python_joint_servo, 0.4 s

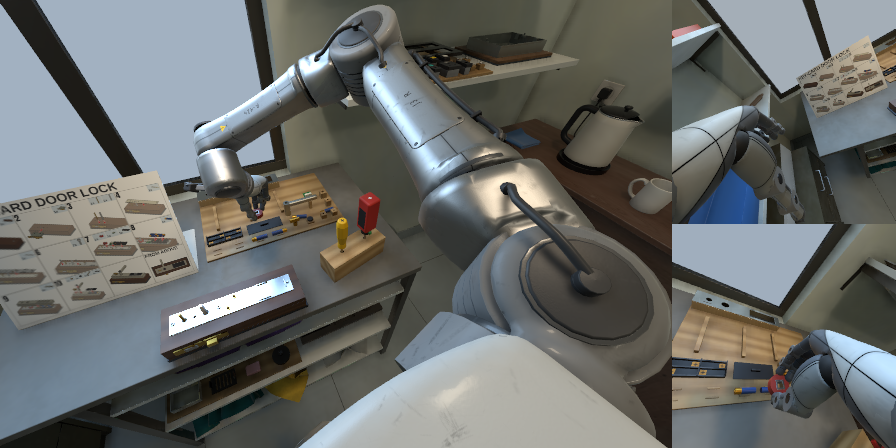R joints 96 47 -107 90 -114 74 -63, 675 -214 157, 2 -1 -100, 69 -72 3, 25, tips 15 30 134, 25 72 136, 7 70 135, -11 47 60. L joints -16 86 59 129 95 -95 32, 405 514 466, 0 0 -100, -100 0 0, 104, tips 9 10 133, 25 -112 135, 7 -113 135, -11 -113 131. Torso joints 721. Base. Head -39 46. Camera 117 -49 661, 54 -44 -72, -63 -78 0
right.servo_j([1.677, 0.820, -1.874, 1.564, -1.989, 1.289, -1.104])
right.gripper.move(0.025)
right.move_thumb(0.015, 0.030, 0.134)
right.move_index(0.025, 0.072, 0.136)
right.move_middle(0.007, 0.070, 0.135)
right.move_ring(-0.011, 0.047, 0.060)
left.servo_j([-0.277, 1.496, 1.027, 2.247, 1.655, -1.657, 0.564])
left.gripper.move(0.104)
left.move_thumb(0.009, 0.010, 0.133)
left.move_index(0.025, -0.112, 0.135)
left.move_middle(0.007, -0.113, 0.135)
left.move_ring(-0.011, -0.113, 0.131)
torso.move(0.721)
base.move(0.000, 0.000, 0.000)
head.move(-0.678, 0.800)

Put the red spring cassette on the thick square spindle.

right.servo_j([1.706, 0.672, -1.829, 1.659, -1.944, 1.435, -0.905])
right.gripper.move(0.010)
right.move_thumb(0.015, 0.046, 0.130)
right.move_index(0.025, 0.063, 0.133)
right.move_middle(0.006, 0.064, 0.132)
right.move_ring(-0.011, 0.046, 0.060)
left.servo_j([-0.276, 1.496, 1.027, 2.248, 1.655, -1.657, 0.565])
